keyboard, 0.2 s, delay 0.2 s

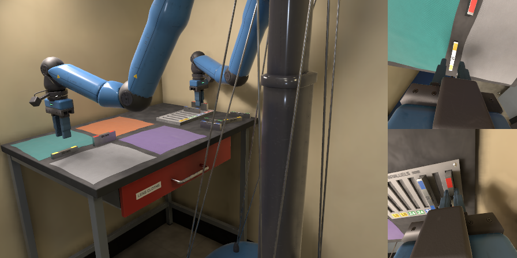R 19 363 1638, 0 100 0, 63 0 78, 12. L -461 333 1081, 0 100 0, 80 0 -60, 30. Base. Camera 1210, -1 29 96, 100 3 0

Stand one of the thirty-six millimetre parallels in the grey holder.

R> f2 s1 x12
